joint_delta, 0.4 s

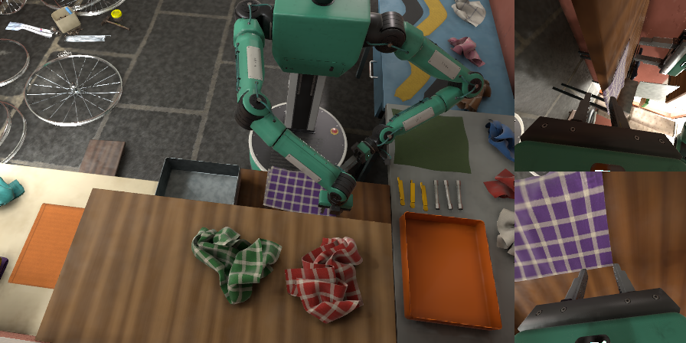R joints 89 -7 -111 58 -79 72 -116, 644 124 43, 0 0 -100, 2 100 0, 49. L joints 5 64 -50 127 -5 -14 140, 440 175 4, 64 -67 -39, 27 -27 92, 34. Torso joints 575. Base. Camera 1162 -67 1277, -46 -7 -88, -13 99 -1

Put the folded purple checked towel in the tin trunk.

L525487478493479489522503 B500500500
